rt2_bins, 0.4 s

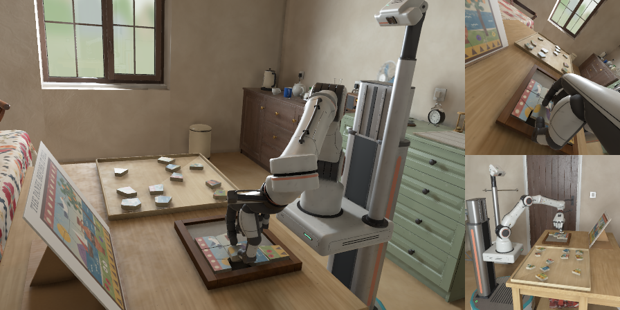R 560 308 50, 7 -5 -100, -9 -100 4, 18, tips 24 39 155, 25 92 157, 9 64 89, -14 61 80, -31 59 73. Base. Camera 931 988 529, -42 -86 -30, -90 43 7

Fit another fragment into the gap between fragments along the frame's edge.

0 129 136 127 128 128 126 250 128 128 128 128 128 128 128 128 128 128 128 128 128 128 128 128 128 128
